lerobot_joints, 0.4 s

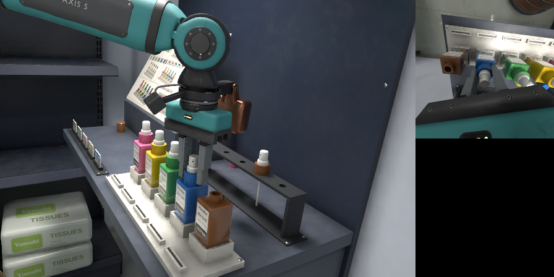R joints 14 9 93 0 78 -57, 726 -171 924, 0 0 -100, -67 74 0, 31. Camera 650 -708 1165, 17 94 -31, 98 -15 9
{"j1.pos": 14.5, "j2.pos": 9.0, "j3.pos": 92.9, "j4.pos": 0.0, "j5.pos": 77.9, "j6.pos": -56.7, "grip.pos": 28}

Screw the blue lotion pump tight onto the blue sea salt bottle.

{"j1.pos": 14.5, "j2.pos": 9.1, "j3.pos": 93.1, "j4.pos": 0.1, "j5.pos": 77.7, "j6.pos": -7.5, "grip.pos": 24}
